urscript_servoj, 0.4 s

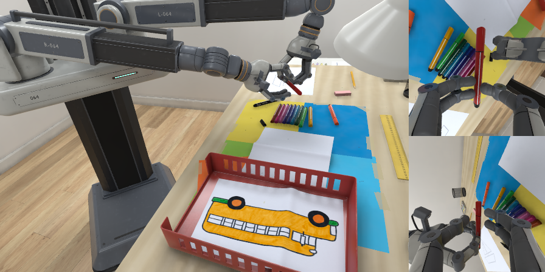R joints -55 80 221 49 -28 123, 449 562 139, 17 87 -47, -9 -46 -88, 25, tips 0 -22 145, 12 21 147, -12 21 146. L joints 55 88 214 9 -107 25, 394 605 119, -7 -36 -93, -18 -91 37, 6, tips 0 13 130, 12 -10 131, -12 -10 131. Torso joints 600. Camera 1088 67 496, -80 26 -55, 38 92 -12
servoj([-0.9662, 1.3891, 0.221, 0.8513, -0.4948, 2.1504]) # right
rq_move(204) # right
set_thumb([0.000, -0.022, 0.145]) # right
set_index([0.012, 0.021, 0.147]) # right
set_middle([-0.012, 0.021, 0.146]) # right
servoj([0.9662, 1.5351, 0.214, 0.1577, -1.8750, 0.4353]) # left
rq_move(242) # left
set_thumb([0.000, 0.013, 0.130]) # left
set_index([0.012, -0.010, 0.131]) # left
set_middle([-0.012, -0.010, 0.131]) # left
set_torso([0.600])

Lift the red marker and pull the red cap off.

servoj([-0.9657, 1.3862, 0.224, 0.8453, -0.4878, 2.1591]) # right
set_index([0.012, 0.021, 0.146]) # right
servoj([0.9671, 1.5344, 0.214, 0.1578, -1.8742, 0.4343]) # left
rq_move(255) # left
set_thumb([0.000, 0.004, 0.124]) # left
set_index([0.012, -0.003, 0.128]) # left
set_middle([-0.012, -0.004, 0.128]) # left
